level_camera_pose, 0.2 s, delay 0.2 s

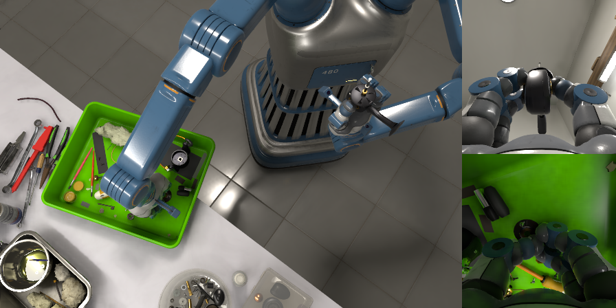R -185 883 173, 7 99 8, -59 11 -80, 0, tips 0 -6 107, 16 6 111, -16 6 110. L 228 589 293, -19 -98 -8, -77 20 -60, 22, tips 0 23 115, 15 -22 117, -15 -22 117. Camera 901, 0 95 31, 100 0 0
R454721293507599508441511420000t500500500i500500500m500500500 L557647323481402492423520440022t500500500i500500500m500500500

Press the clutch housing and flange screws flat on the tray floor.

R454720293507599508441511420007t500490501i499509500m501509500 L557647323481402492423520440007t500485492i493514492m508513493
